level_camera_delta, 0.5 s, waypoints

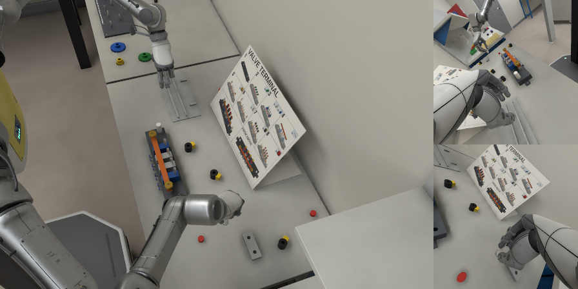R 48 1104 553, 1 100 -3, 66 2 75, 9, tips 16 35 134, 26 57 135, 7 64 135, -11 46 60. L -179 1078 1097, 0 100 1, -32 0 95, 36, tips 14 -25 134, 26 -77 135, 7 -77 135, -11 -43 71. Base. Camera 1221, 2 80 60, 100 -2 0

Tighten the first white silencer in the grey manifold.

R396508576496432500491t499513496i499495498m500492497r500500500 L500500500500500500499t500500500m500500500r500500500 B500500500
